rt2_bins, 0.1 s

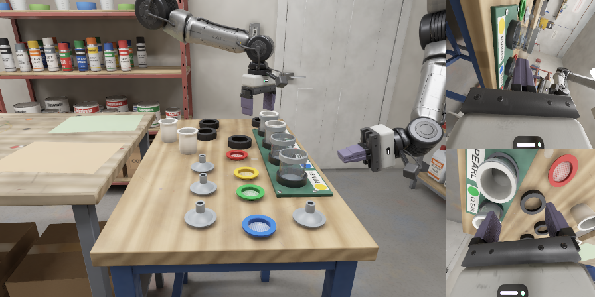R -5 -123 989, 0 0 -100, 62 -78 0, 82. L 237 54 932, 0 -97 -25, 0 -25 97, 0. Base. Camera 870 -251 1210, -93 2 -37, 2 100 0

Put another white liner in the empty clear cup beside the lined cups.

0 123 110 128 128 128 128 33 128 128 128 128 128 128 254 128 128 128
